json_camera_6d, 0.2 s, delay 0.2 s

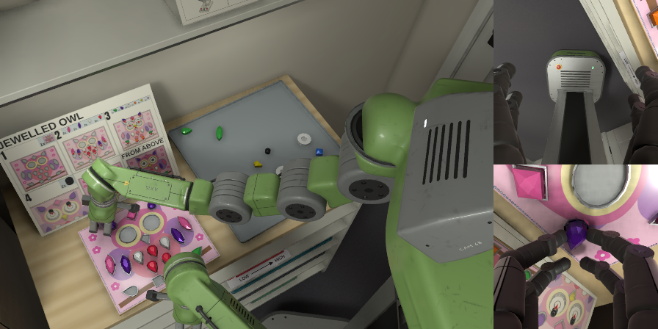R -394 160 1290, -25 51 82, -6 84 -54, 18, tips 18 -16 147, 18 19 147, -18 12 145, -18 -14 145. L -122 344 1067, -5 54 84, 11 -83 54, 126, tips 18 74 147, 18 -74 147, -18 -74 147, -18 74 147. Base. Camera 1224, 5 -54 -84
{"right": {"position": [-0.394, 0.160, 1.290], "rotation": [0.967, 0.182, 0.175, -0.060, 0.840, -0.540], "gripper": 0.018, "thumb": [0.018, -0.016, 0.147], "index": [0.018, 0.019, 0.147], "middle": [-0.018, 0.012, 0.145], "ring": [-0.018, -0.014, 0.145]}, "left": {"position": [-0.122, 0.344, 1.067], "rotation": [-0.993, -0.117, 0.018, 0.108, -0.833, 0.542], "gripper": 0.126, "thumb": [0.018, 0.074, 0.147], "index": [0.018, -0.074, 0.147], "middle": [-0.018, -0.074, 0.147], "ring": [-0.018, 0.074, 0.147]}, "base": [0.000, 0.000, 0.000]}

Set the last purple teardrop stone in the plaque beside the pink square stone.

{"right": {"position": [-0.394, 0.161, 1.291], "rotation": [0.967, 0.183, 0.177, -0.060, 0.840, -0.540], "gripper": 0.004, "thumb": [0.018, -0.012, 0.146], "index": [0.018, 0.013, 0.146], "middle": [-0.018, 0.012, 0.145], "ring": [-0.018, -0.015, 0.145]}, "left": {"position": [-0.122, 0.344, 1.067], "rotation": [-0.993, -0.117, 0.017, 0.108, -0.833, 0.542], "gripper": 0.126, "thumb": [0.018, 0.074, 0.147], "index": [0.018, -0.074, 0.147], "middle": [-0.018, -0.074, 0.147], "ring": [-0.018, 0.074, 0.147]}, "base": [0.000, 0.000, 0.000]}
